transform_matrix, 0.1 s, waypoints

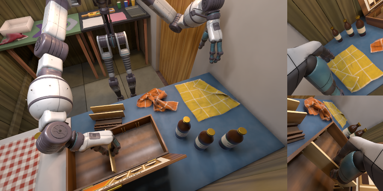R 933 -91 94, 28 9 -96, -19 98 3, 1, tips 22 44 153, 31 66 154, 6 65 154. L 568 540 243, 0 0 -100, -100 0 0, 119, tips 21 13 152, 30 -130 154, 6 -130 154. Base. Camera 1138 54 717, -61 10 -79, 23 97 -6
right matrix: -0.942 -0.192 0.276 0.933 -0.174 0.981 0.086 -0.091 -0.287 0.033 -0.957 0.094; gripper: 0.001; thumb: 0.022 0.044 0.153; index: 0.031 0.066 0.154; middle: 0.006 0.065 0.154
left matrix: 0.000 -1.000 0.001 0.568 -1.000 0.000 0.001 0.540 -0.001 -0.001 -1.000 0.243; gripper: 0.119; thumb: 0.021 0.013 0.152; index: 0.030 -0.130 0.154; middle: 0.006 -0.130 0.154
base: 0.000 0.000 0.000

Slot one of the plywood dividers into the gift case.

right matrix: -0.930 -0.191 0.314 0.935 -0.170 0.981 0.093 -0.090 -0.326 0.033 -0.945 0.075; gripper: 0.000; thumb: 0.023 0.058 0.148; index: 0.030 0.057 0.151; middle: 0.006 0.060 0.152
left matrix: 0.000 -1.000 0.000 0.569 -1.000 0.000 0.000 0.540 0.000 0.000 -1.000 0.242
